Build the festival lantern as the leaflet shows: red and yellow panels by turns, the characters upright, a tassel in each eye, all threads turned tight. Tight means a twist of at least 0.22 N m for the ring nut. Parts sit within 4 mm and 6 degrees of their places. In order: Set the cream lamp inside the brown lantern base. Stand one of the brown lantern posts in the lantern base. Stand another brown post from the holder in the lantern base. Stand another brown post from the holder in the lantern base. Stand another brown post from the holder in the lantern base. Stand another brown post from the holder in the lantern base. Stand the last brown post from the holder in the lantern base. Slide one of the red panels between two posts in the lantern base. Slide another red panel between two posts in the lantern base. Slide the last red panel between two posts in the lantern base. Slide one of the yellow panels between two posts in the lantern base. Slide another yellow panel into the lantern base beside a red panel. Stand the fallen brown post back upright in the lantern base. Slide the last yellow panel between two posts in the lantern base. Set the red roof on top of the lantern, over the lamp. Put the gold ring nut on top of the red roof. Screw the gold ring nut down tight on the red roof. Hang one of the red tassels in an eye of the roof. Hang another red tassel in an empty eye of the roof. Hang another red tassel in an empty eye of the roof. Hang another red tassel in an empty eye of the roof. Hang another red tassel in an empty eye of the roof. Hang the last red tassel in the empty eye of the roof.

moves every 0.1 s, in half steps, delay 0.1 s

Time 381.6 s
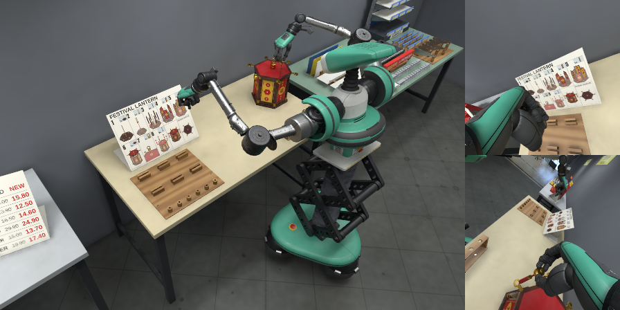C544 R574745689501600500419500442011t515535623i523561625m506562624r490542556l478542551e671716689 L459750583500600500591500458000t521456580i517454624m506456574r490460567l478461560e531734510

hold
R500500500
hold
hold
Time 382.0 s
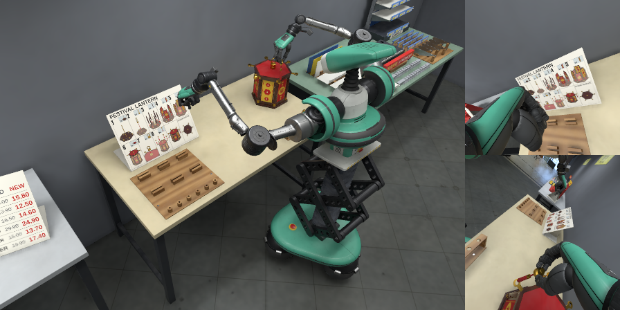C544 R574746689500600500418500442011t514535624i523561625m507562625r490542556l478542551e671717689 L459750583500600500591500458000t521456580i517454624m506456574r490460567l478461560e531734510

Rt501507497
hold
hold
R498510503
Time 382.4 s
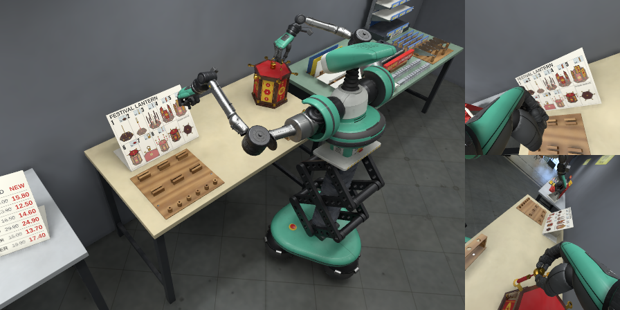C544 R574746689500600500418500442011t515535623i523561625m507562625r490542556l478542551e671717689 L459750583500600500591500458000t521456580i517454624m506456574r490460567l478461560e531734510

R497518508
R497516508
R498508503
R499504502
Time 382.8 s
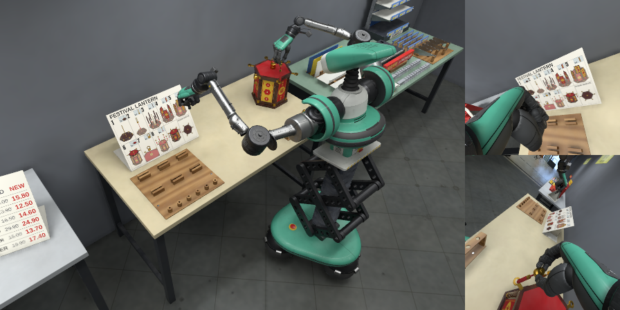C544 R573749690500600500418500442011t515535623i523561625m507562625r490542556l478542551e671718689 L459750583500600500591500458000t521456580i517454624m506456574r490460567l478461560e531734510

hold
hold
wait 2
R497500498t501506499m499494497
R495502496
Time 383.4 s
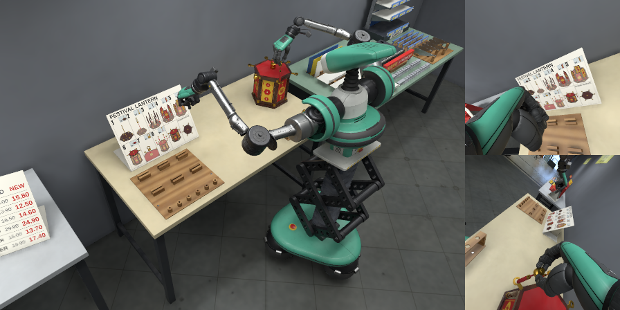C544 R573749690500600500418500442011t515535623i523561625m507562625r490542556l478542551e671718689 L459750583500600500591500458000t521456580i517454624m506456574r490460567l478461560e531734510

R498506496
R501510498
R500512500
R500516500
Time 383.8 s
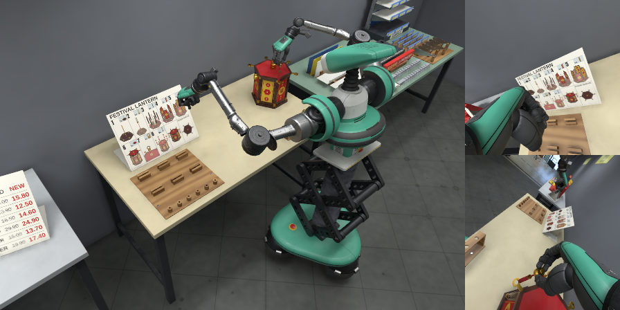C544 R572750690499600500418499442011t515535623i523560624m506561624r490542556l478542551e671719689 L459750583500600500591500458000t521456580i517454624m506456574r490460567l478461560e531734510

hold
R500516503
R500516503t500502499i500499500m500497499
Rr500500502l500500502
R502514501
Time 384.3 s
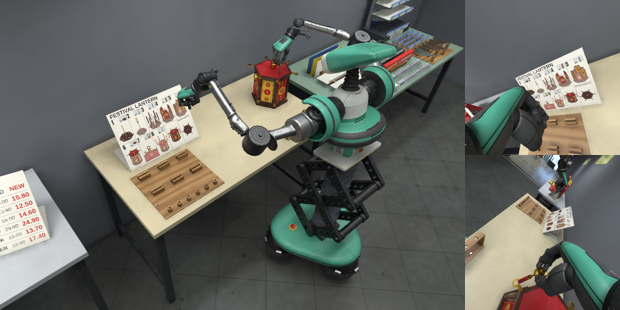C544 R572750689499600500418499442011t515535623i523560624m506561624r490542556l478542551e671719690 L460750582500600500591500458000t521456580i517454624m506456574r490460567l478461560e531734510

R502504501
R500496503t500503500m500498499r500499501l501499501
R500494503
R500492500t500505499
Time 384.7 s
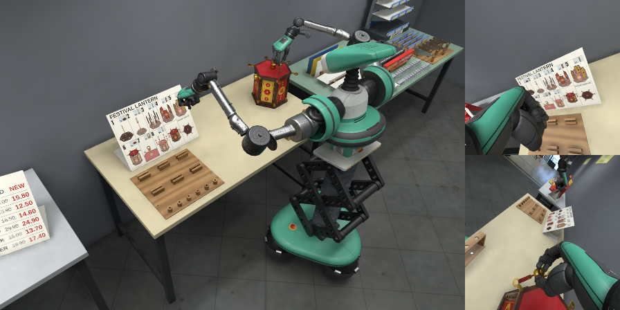C544 R572750690500600500418500442012t515534623i523560625m506561624r490542558l478541553e670719690 L459750583500600500591500458000t521456580i517454624m506456574r490460567l478461560e531734510

Rt500507499i499498500m500496499
R501496498t500508498i499497499r500501499l500501499
Rt500508498i499496499m500494498r500501498
hold
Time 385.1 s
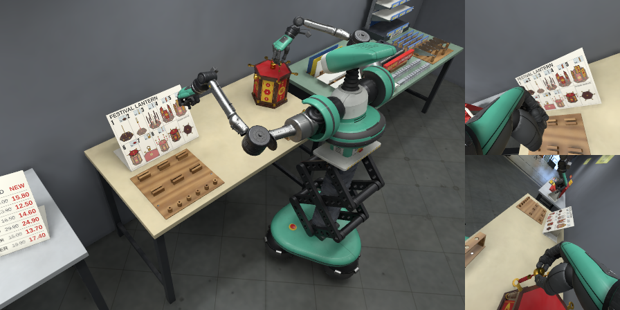C544 R572749690500600500418500442011t515535624i523560625m506562625r490542558l478541553e670719689 L459750583500600500591500458000t521456580i517454624m506456574r490460567l478461560e531734510

hold
R506498499t501509498i500495499r500501499l500500499
R511498496
R511498496
hold
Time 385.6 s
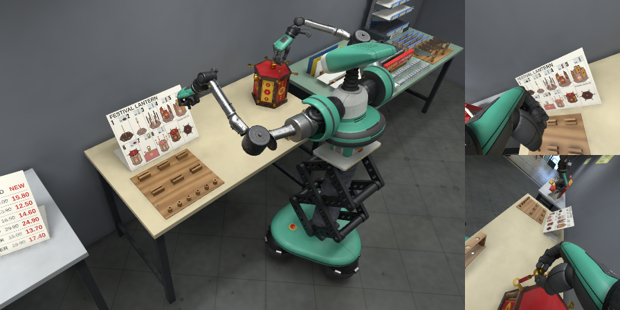C544 R573749689500600500418500442011t515535624i524560625m506562625r490543557l478542552e671719690 L459750583500600500591500458000t521456580i517454624m506456574r490460567l478461560e531734510

R503498500
hold
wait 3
R499504502
R499506502e496496499
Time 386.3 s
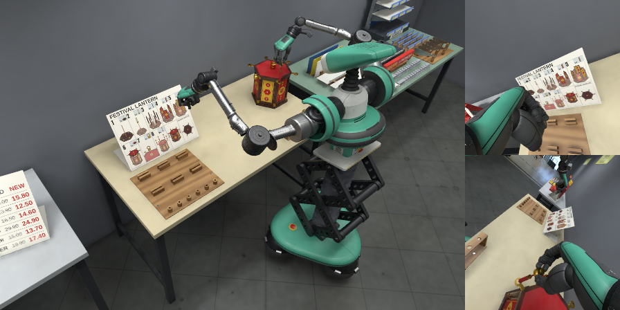C544 R574749689500600500418500442011t515535624i524560625m506562625r490543556l478541551e672719690 L459750583500600500591500458000t521456580i517454624m506456574r490460567l478461560e531734510

R499508502e498494499
R500510500
R501512498
R501512498
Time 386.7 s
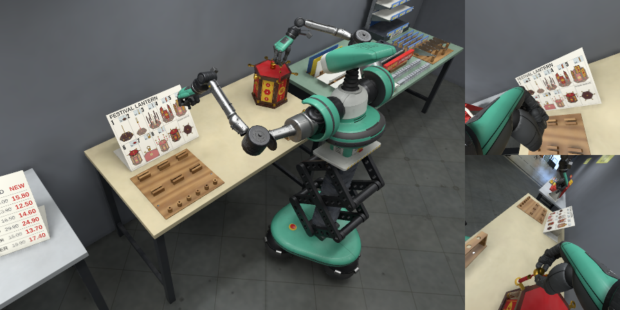C544 R574750689500600500418500442011t515535624i524560625m506562625r490543556l478541551e672718690 L459750583500600500591500458000t521456580i517454624m506456574r490460567l478461560e531734510

R500508500
hold
hold
hold
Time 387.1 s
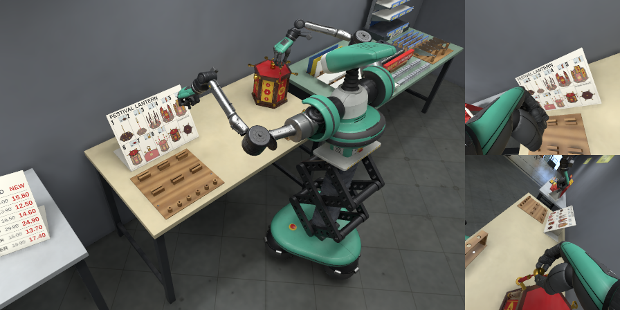C544 R574753689500600500418500442010t515535624i524560625m506562625r490543556l478541551e672719690 L459750583500600500591500458000t521456580i517454624m506456574r490460567l478461560e531734510

R503532500
R504568501
R504594501
R504596501e509532507
